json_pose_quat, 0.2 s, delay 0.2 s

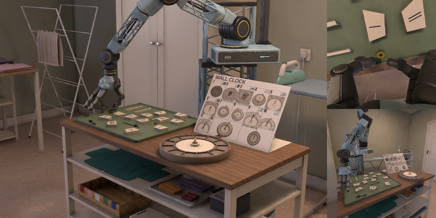R 185 -698 42, 1 -3 -100, 43 -90 3, 27, tips 0 -27 157, 30 122 159, 0 24 160, -30 125 157. Base. Camera 2712 -591 708, -96 7 -26, 7 100 0
{"arm": {"position": [0.185, -0.698, 0.042], "rotation": [0.017, 0.976, 0.218, 0.001], "gripper": 0.027, "thumb": [0.000, -0.027, 0.157], "index": [0.030, 0.122, 0.159], "middle": [0.000, 0.024, 0.160], "ring": [-0.030, 0.125, 0.157]}, "base": [0.000, 0.000, 0.000]}

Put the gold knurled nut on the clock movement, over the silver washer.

{"arm": {"position": [0.187, -0.698, 0.035], "thumb": [0.000, -0.026, 0.157], "index": [0.030, 0.126, 0.155], "ring": [-0.030, 0.124, 0.157]}}
